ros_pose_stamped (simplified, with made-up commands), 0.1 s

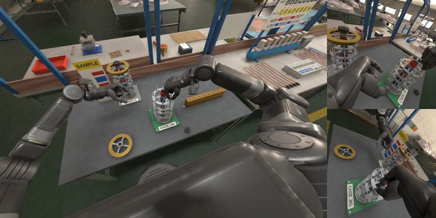R 396 -196 257, 3 4 -100, 64 77 5, 0, tips 15 38 124, 16 54 126, 6 44 66, -10 41 59, -22 41 54. L 499 14 242, -41 -71 -58, -87 50 0, 29, tips 15 -16 125, 15 -76 125, 6 -44 74, -10 -40 66, -21 -39 60. Base. Head -21 54. Camera 65 -27 685, 53 -21 -82, -36 -93 0
right_pose: {position: {x: 0.3960, y: -0.1956, z: 0.2570}, orientation: {x: 0.341, y: 0.940, z: 0.023, w: 0.008}}
right_gripper: {position: 0.0000}
right_thumb: {thumb_x: 0.0150, thumb_y: 0.0381, thumb_z: 0.1245}
right_index: {index_x: 0.0163, index_y: 0.0536, index_z: 0.1258}
right_middle: {middle_x: 0.0064, middle_y: 0.0443, middle_z: 0.0663}
right_ring: {ring_x: -0.0099, ring_y: 0.0414, ring_z: 0.0592}
right_little: {little_x: -0.0217, little_y: 0.0411, little_z: 0.0535}
left_pose: {position: {x: 0.4990, y: 0.0145, z: 0.2417}, orientation: {x: 0.446, y: -0.768, z: 0.230, w: 0.399}}
left_gripper: {position: 0.0287}
left_thumb: {thumb_x: 0.0149, thumb_y: -0.0163, thumb_z: 0.1246}
left_index: {index_x: 0.0153, index_y: -0.0764, index_z: 0.1251}
left_middle: {middle_x: 0.0061, middle_y: -0.0437, middle_z: 0.0742}
left_ring: {ring_x: -0.0096, ring_y: -0.0403, ring_z: 0.0658}
left_little: {little_x: -0.0210, little_y: -0.0389, little_z: 0.0597}
base: {forward: 0.0000, left: 0.0000, turn_left: 0.000}
head: {pan: -0.367, tilt: 0.949}

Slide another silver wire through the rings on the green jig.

right_pose: {position: {x: 0.3956, y: -0.1949, z: 0.2544}, orientation: {x: 0.341, y: 0.940, z: 0.023, w: 0.008}}
right_thumb: {thumb_x: 0.0160, thumb_y: 0.0454, thumb_z: 0.1223}
right_index: {index_x: 0.0173, index_y: 0.0462, index_z: 0.1232}
right_middle: {middle_x: 0.0063, middle_y: 0.0439, middle_z: 0.0666}
right_ring: {ring_x: -0.0104, ring_y: 0.0410, ring_z: 0.0597}
right_little: {little_x: -0.0212, little_y: 0.0411, little_z: 0.0534}
left_pose: {position: {x: 0.4990, y: 0.0148, z: 0.2415}, orientation: {x: 0.446, y: -0.768, z: 0.230, w: 0.399}}
left_thumb: {thumb_x: 0.0149, thumb_y: -0.0164, thumb_z: 0.1246}
left_index: {index_x: 0.0152, index_y: -0.0764, index_z: 0.1251}
left_middle: {middle_x: 0.0061, middle_y: -0.0437, middle_z: 0.0743}
left_ring: {ring_x: -0.0097, ring_y: -0.0404, ring_z: 0.0651}
left_little: {little_x: -0.0208, little_y: -0.0388, little_z: 0.0598}
base: {forward: -0.0001, left: 0.0002, turn_left: 0.000}
